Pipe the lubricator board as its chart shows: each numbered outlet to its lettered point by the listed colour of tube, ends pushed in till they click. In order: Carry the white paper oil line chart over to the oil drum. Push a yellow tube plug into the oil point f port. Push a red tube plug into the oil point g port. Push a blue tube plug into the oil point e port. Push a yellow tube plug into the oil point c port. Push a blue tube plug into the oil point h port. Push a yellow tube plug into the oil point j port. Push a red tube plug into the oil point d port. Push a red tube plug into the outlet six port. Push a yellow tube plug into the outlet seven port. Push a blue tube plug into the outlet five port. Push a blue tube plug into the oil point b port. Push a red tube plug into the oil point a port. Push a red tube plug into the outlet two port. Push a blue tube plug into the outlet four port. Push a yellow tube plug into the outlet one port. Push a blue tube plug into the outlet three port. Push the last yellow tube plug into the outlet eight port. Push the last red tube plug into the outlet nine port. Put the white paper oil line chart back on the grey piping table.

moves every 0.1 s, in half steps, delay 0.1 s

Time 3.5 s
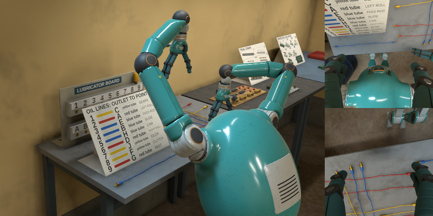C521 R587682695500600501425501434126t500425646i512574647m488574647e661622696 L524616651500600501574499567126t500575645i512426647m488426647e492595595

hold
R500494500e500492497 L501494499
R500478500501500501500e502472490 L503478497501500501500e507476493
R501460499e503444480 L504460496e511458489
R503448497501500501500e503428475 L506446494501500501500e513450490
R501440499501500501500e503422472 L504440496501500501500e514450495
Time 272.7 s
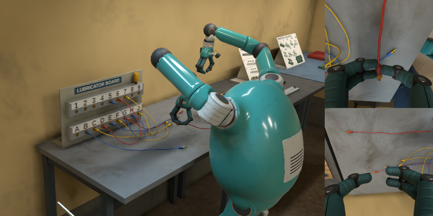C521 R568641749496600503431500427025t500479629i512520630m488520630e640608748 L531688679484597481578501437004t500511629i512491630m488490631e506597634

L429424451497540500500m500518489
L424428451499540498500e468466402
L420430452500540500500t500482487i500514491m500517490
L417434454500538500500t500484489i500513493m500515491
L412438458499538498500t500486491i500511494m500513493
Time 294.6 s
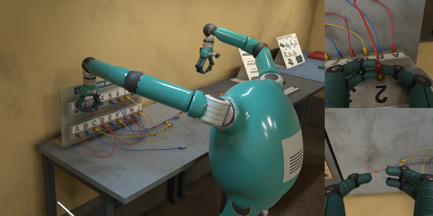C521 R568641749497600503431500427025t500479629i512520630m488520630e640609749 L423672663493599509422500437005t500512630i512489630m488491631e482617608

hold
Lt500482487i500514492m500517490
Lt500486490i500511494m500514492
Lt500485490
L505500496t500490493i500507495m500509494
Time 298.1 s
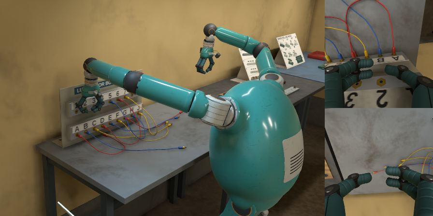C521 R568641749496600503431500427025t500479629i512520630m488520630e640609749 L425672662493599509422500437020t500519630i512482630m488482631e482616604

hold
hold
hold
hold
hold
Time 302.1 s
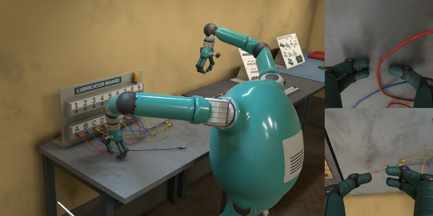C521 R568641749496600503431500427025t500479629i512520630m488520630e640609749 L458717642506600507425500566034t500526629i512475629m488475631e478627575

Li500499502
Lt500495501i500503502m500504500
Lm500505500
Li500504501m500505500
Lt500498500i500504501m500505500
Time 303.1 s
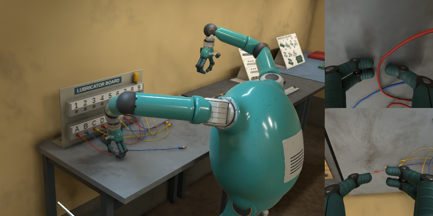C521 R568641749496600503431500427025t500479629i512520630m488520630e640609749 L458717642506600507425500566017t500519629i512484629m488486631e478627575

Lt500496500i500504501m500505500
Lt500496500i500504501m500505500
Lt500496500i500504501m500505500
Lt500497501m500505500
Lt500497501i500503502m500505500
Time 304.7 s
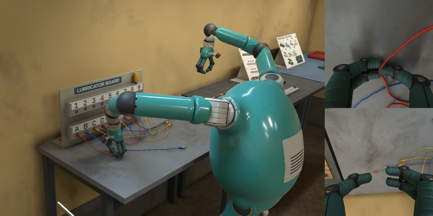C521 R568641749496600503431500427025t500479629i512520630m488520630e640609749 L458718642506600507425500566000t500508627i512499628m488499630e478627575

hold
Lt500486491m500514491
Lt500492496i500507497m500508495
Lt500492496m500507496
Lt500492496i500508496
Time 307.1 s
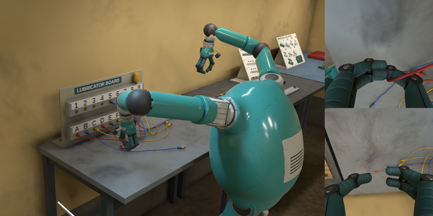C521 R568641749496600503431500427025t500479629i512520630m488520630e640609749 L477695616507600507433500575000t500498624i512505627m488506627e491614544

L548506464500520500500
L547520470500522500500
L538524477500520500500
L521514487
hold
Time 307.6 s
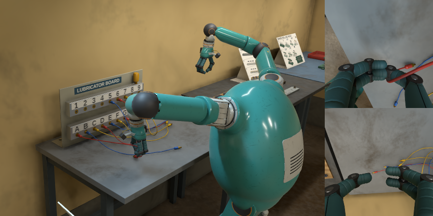C521 R568641749496600503431500427025t500479629i512520630m488520630e640609749 L487699609508600505446500584000t500498624i512505627m488506627e495614538

hold
hold
hold
hold
hold
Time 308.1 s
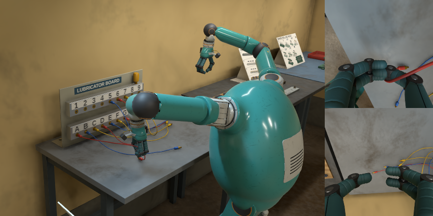C521 R568641749496600503431500427025t500479629i512520630m488520630e640609749 L487699609508600505446500584000t500498624i512505627m488506627e495614538

hold
hold
hold
hold
hold
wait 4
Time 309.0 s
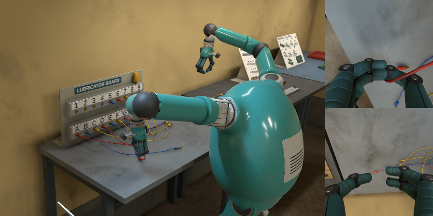C521 R568641749496600503431500427025t500479629i512520630m488520630e640609749 L487699609508600505446500584000t500498624i512505627m488506627e495614538

hold
hold
hold
L495524504
L491548504
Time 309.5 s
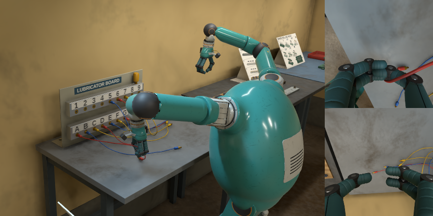C521 R568641749496600503431500427025t500479629i512520630m488520630e640609749 L487699609508600505446500584000t500498624i512505627m488506627e495614538

L488558504e481512524
L488558504e477510527
L489554505
L492550503
L494528502
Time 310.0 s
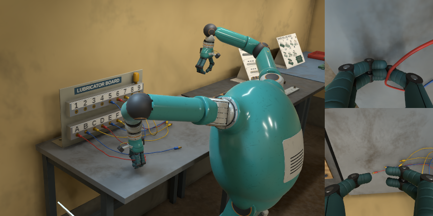C521 R568642749497600503431500427025t500479629i512520630m488520630e640609748 L484716610508600505446500584000t500498624i512505627m488506627e489618545

L498510501502500499500
L500500500
L500498500500500500500
hold
hold
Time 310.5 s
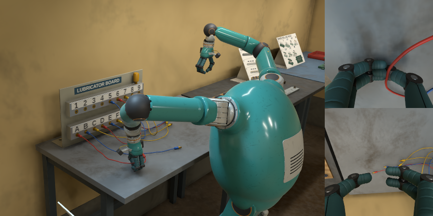C521 R568641749496600503431500427025t500479629i512520630m488520630e640608748 L483717610508600505446500584000t500498624i512505627m488506627e488619545

hold
hold
hold
Lt500496498i500504498m500503497
Lt500512507i500485507m500484507
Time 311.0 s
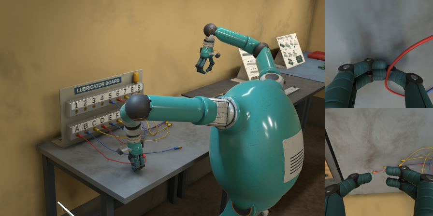C521 R568641749496600503431500427025t500479629i512520630m488520630e640608748 L483717610508600505446500584000t500498624i512505627m488506627e488619545

Lt500534513i500467511m500464511
Lt500535512i500461510m500459510
hold
Lt500520503i500473504m500478502
Lt500515502i500479503m500487501
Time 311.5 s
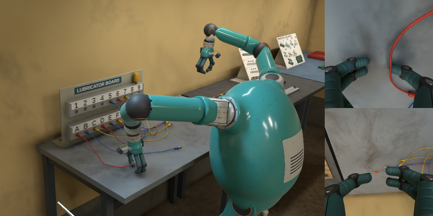C521 R568641749496600503431500427025t500479629i512520630m488520630e640608748 L483716611508600506446499584042t500529635i512473636m488468638e489618545

Lt500513501i500482503m500490501
L500510497t500510501i500485503
L499510498i500487503
L499510498t500503500i500489503m500499500
L497512500t500500499i500491503m500503500
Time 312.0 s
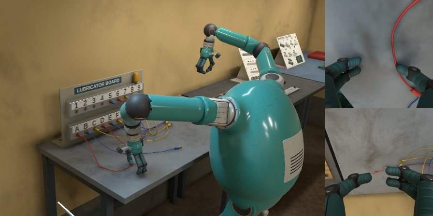C521 R568642749497600503431500427025t500479629i512520630m488520630e640609748 L483715611508600505447500585068t500543636i512459637m488457639e488619546

L496510501t500500499m500505500
L494508502t500499500i500494504
L492506503t500498502i500496504
L491504502t500497503i500498504
L491502502t500498502i500501503
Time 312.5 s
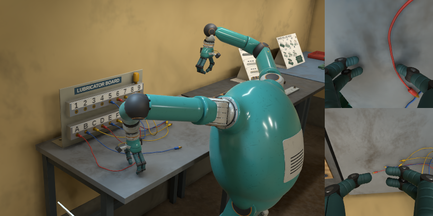C521 R568642749496600503431500427025t500479629i512520630m488520630e640609748 L482715613509600504446501584066t500541637i512453640m488461639e487619547

L491498504i500504502
L491492504i500506501
L494486505i500507500
L495480504i500506498
L495476504
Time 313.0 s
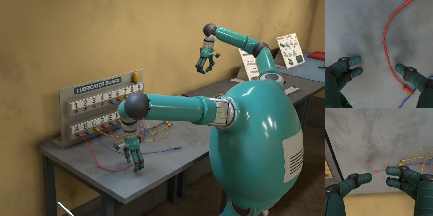C521 R568641749496600503431500427025t500479629i512520630m488520630e640609748 L480713614508600505446500584063t500540638i512459641m488461639e488618547

L497470502i500502498
L498462501
L502450499
L502440499
L502452499
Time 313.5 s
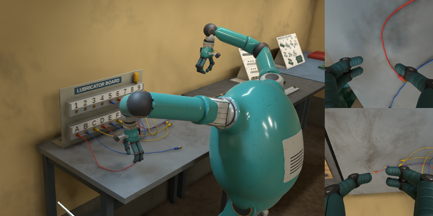C521 R568641749496600503431500427025t500479629i512520630m488520630e640608748 L479701614508600506446500584061t500540638i512462639m488461639e490615544

L502480499
hold
hold
hold
B502497497
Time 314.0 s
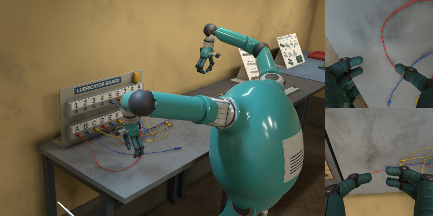C521 R568641749497600503431500427025t500479629i512520630m488520630e640608748 L480697614508600506446500584061t500540638i512462639m488461639e491614543

B507491489
B513482478
B517475471
B519472467
B518474469
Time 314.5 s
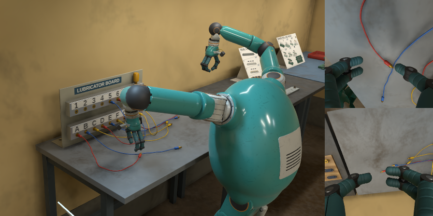C521 R578641762497600504426500432025t500479629i512520630m488520630e648608755 L481697633509599505452500588061t500540638i512462639m488461639e488614558

B515479475
B510487484
hold
hold
hold
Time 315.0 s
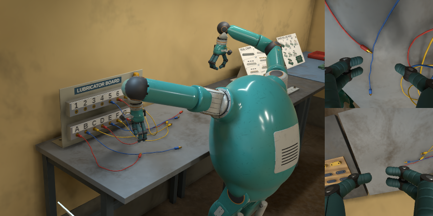C521 R589642774497600503422500438025t500479629i512520630m488520630e660608762 L483697651509600504458500591061t500540638i512462639m488461639e485614579

hold
hold
hold
hold
hold
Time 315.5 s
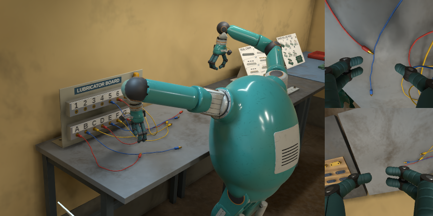C521 R589642773497600504422500437025t500479629i512520630m488520630e660609762 L483697650509600504458500591061t500540638i512462639m488461639e485614578

L523502472500478500500t500497497i500506492m500506492
L546504447501456499500t500488492i500512492m500512492
L548504443501450499500i500511494m500512494
L539506451500450497500i500510498m500510498
L522506468501450496500t500497498i500506499
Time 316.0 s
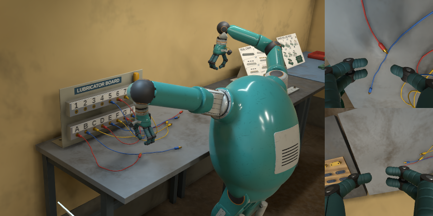C521 R589641772497600504422500437025t500479629i512520630m488520630e660608762 L492698639508599508429500571037t500528630i512475631m488474631e493612566

L505506482501450499500t500497499i500505499m500506499
L487506496501450499500t500497500
L473508509501450499500t500496501i500500499m500500499
L464526518501454499500t500494499i500502499m500501499
L464538521503460500500t500497500i500501500m500501500
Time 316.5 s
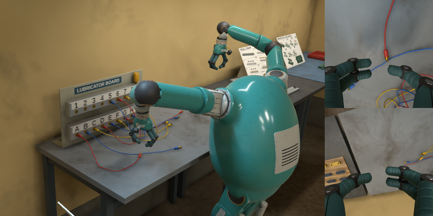C521 R589641773497600504422500437025t500479629i512520630m488520630e660608762 L488701639505599513405500531027t500523629i512479630m488479630e494612564

L477528514500476500500t500498499i500503500m500503500
L493510504500492500500t500494497i500506498m500507498
Lt500499500i500501500m500501500
Lt500501502i500498501m500498501
Lt500503502
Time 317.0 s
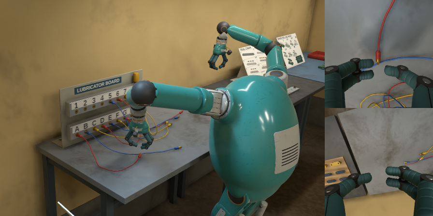C521 R589641773497600504422500437025t500479629i512520630m488520630e660608762 L485705641503599515402500521019t500519628i512483629m488483629e492613567

hold
L501516499500498500500
L503546497500496500500
L503560500500496500500
L501546501
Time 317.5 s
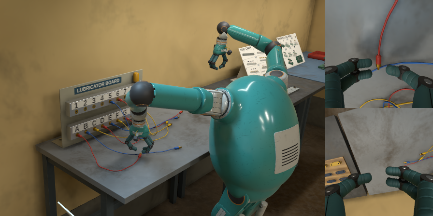C521 R589641773497600504422500437025t500479629i512520630m488520630e660608762 L485711640503599514402500519024t500521629i512480630m488481630e490615568

L500530500
L500520500
L501514499
hold
hold
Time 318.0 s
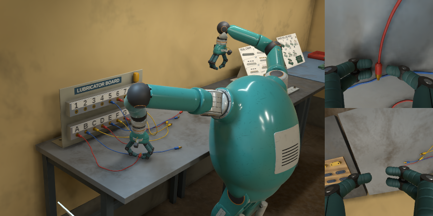C521 R589641773497600504422500437025t500479629i512520630m488520630e660608762 L486718641503599515402500518023t500521629i512481629m488481630e488617571

Lt500500501i500499502
hold
Lt500494501i500503502m500505500
L499506499t500495501
Li500503502m500505500
Lt500498501i500503502m500505500
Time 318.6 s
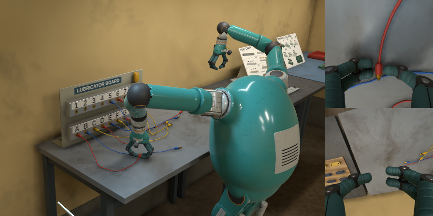C521 R589641773497600504422500437025t500479629i512520630m488520630e660609762 L486718641503599514402500518015t500516629i512484629m488484631e488617571

Lt500498501i500503502m500505500
Li500503502m500505500
Lt500502501i500503502m500500499
Li500503502m500499500
Li500503502
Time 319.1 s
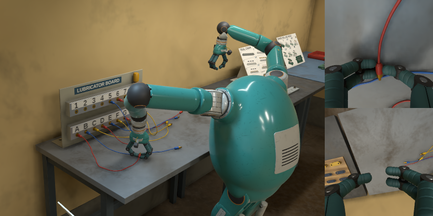C521 R589641773497600504422500437025t500479629i512520630m488520630e660609762 L486718641503599514402500518010t500515629i512487629m488489631e488617571

Lt500493497i500503499m500506497
Lt500486492i500508496m500512493
Lt500481488i500512493m500516491
Lt500484489
Lt500484489i500513494m500515492
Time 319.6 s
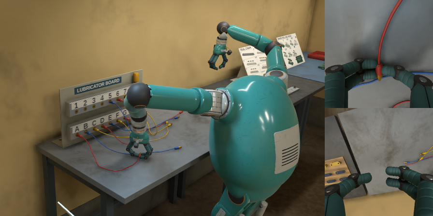C521 R589641773497600504422500437025t500479629i512520630m488520630e660608762 L486718641503599514402500518005t500512628i512489628m488490629e487617571

Lt500483489m500516492
hold
Li500514493m500516491
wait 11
L497478500500498500500
L497446500
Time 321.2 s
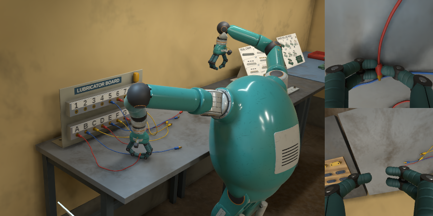C521 R589642773497600504422500437025t500479629i512520630m488520630e660609762 L485716640503599514402500518005t500512628i512490629m488490630e488617571

L499412501501496501500i500513493m500516491
L500394500500494500500t500487492i500511495m500513494
L501388499500494500500m500513493
L500388500500494500500t500484490i500512494m500515492
L499386501499492499500t500482488i500514492m500516491
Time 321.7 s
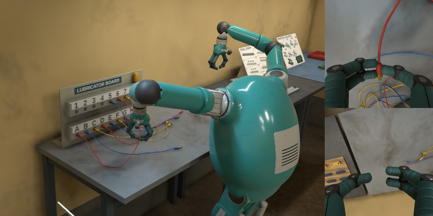C521 R589641773497600504422500437025t500479629i512520630m488520630e660608762 L485688640501599515401499513005t500512629i512490630m488491630e497610561

L497388503499490499500t500481487i500515491m500517490e513500485
L490388504500488500500
L479390507500484500500
L459400512499476499500
L439414517499470499500
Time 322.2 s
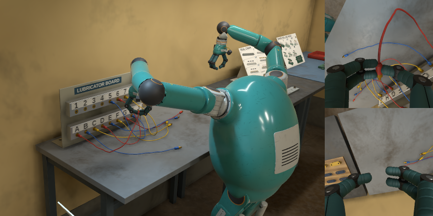C521 R589641772497600504422500437025t500479629i512520630m488520630e660609762 L481658642500599516400500498005t500512629i512490630m488490631e498609561

L418438524500464500500
L402462528499460501500
L393488531499458501500
L392506532500456503500
L392516529500456503500e471498559
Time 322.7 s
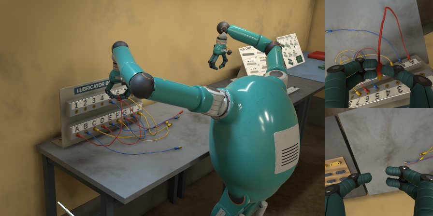C521 R589641773497600504422500437025t500479629i512520630m488520630e660609762 L457649648495599515406501465005t500512629i512490630m488490631e490608572

L395526529500454503500e472498563
L409544527500452503500
L426570521500452503500
L449590519500464503500
L470598518500480503500
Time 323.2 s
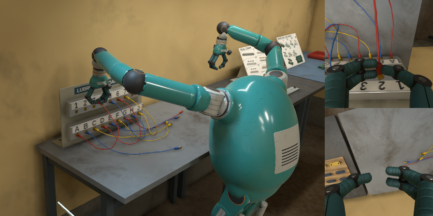C521 R589641773497600504422500437025t500479629i512520630m488520630e660609762 L433660655490599511430501429005t500512629i512490630m488490631e483610588

L486566511
hold
Lt500483488i500514492
L501500499t500486491i500511494m500514493
Lm500513493
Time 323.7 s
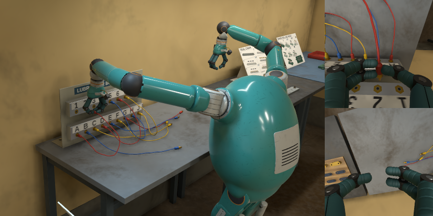C521 R589641773497600504422500437025t500479629i512520630m488520630e660609762 L430671657488599511434500425005t500512629i512490630m488491631e481614591

L500502500
hold
L501502501
hold
hold
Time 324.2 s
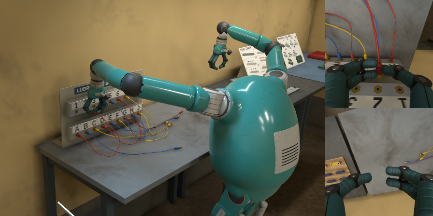C521 R589641773497600504422500437025t500479629i512520630m488520630e660609762 L430672657488599511433500425005t500512629i512490630m488491631e481614591

hold
hold
hold
hold
L486500511497510497500
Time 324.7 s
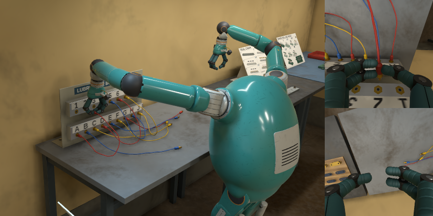C521 R589641773497600504422500437025t500479629i512520630m488520630e660609762 L430672657488599511433500425005t500512629i512490630m488491631e481614591

L473502521496518496500
L473502524497514497500
L477500519499508499500
L486500514
L489500511
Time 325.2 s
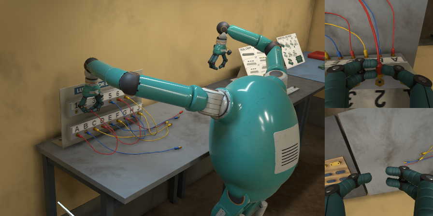C521 R589641773497600504422500437025t500479629i512520630m488520630e660609762 L425672662492599509426500433005t500512629i512490630m488491631e478616600

L487500510
L487500513
L491500508
Lt500484489i500513493m500515491
Lt500483488i500514492m500516490
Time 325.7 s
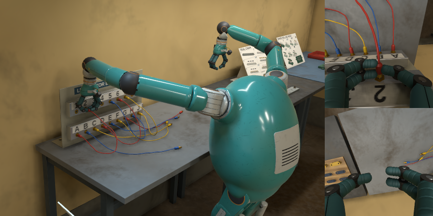C521 R589641772497600504422500437025t500479629i512520630m488520630e660609762 L422672664492599509426500433005t500512629i512490630m488490631e478617604

Lt500481486i500515491m500518489
hold
L496500504
L493498507
L489498511
L484498515
L480496517
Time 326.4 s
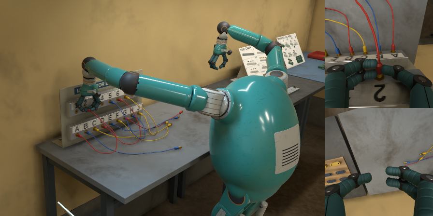C521 R589641772497600504422500437025t500479629i512520630m488520630e660609762 L422672664492599509426500433005t500512629i512490630m488490631e478617605

hold
hold
L489496511
hold
hold
L497498503e503490494
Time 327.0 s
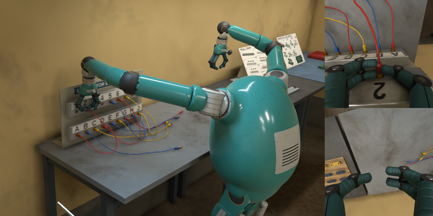C521 R589641772497600504422500437025t500479629i512520630m488520630e660609762 L421672665492599509426500433005t500512629i512490630m488490631e477617607

L506498494
L507498493
hold
L506498497
hold
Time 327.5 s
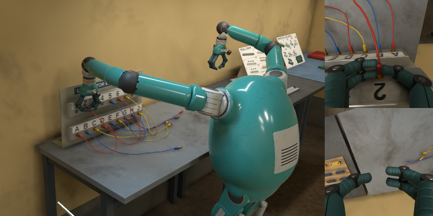C521 R588642773497600504422500437025t500479629i512520630m488520630e660609762 L421672665491599510426500433005t500512629i512490630m488491631e478616605

Li500516491
L501498499t500486490i500510494m500512492
L500498500t500498497i500500498m500500497
Lt500506501i500493500m500492499
Lt500508501i500492501m500491500
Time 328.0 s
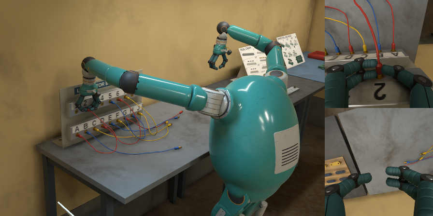C521 R589641773497600504422500437025t500479629i512520630m488520630e660608762 L421672665492599509426500433009t500514629i512488630m488488630e478616606

Lt500507501i500492501m500492501
Lt500503499i500497500m500497500
Lt500500499
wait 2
L497498500
hold
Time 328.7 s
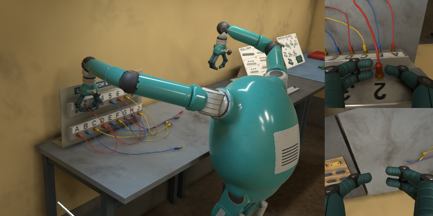C521 R589641773497600504422500437025t500479629i512520630m488520630e660609762 L421672665491599509426500433021t500519629i512481630m488482630e478616606

hold
hold
L520484486500502500500t500502500i500499500m500498500
L541468474500506500500
L564450468501514499500
L581440472500522497500i500499500
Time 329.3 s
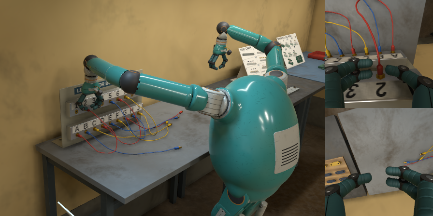C521 R588641773497600504422500437025t500479629i512520630m488520630e660609762 L425668662491599510425500434023t500520629i512481630m488481630e479614600

L591432482501532499500
L593434493500540497500
L595438500501546496500
L598444506501552496500
L603456509500556494500
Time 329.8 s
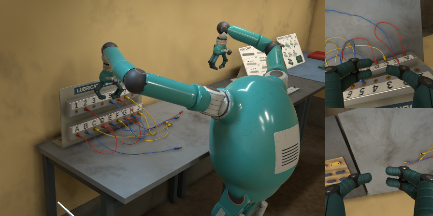C521 R589641773497600504422500437025t500479629i512520630m488520630e660609762 L450651658496599513408501461024t500521629i512480631m488480630e484608585

L609472512500558494500e510486490
L613496510502558493500
L610516510502558493500
L606536509500556494500
L600552509500554494500
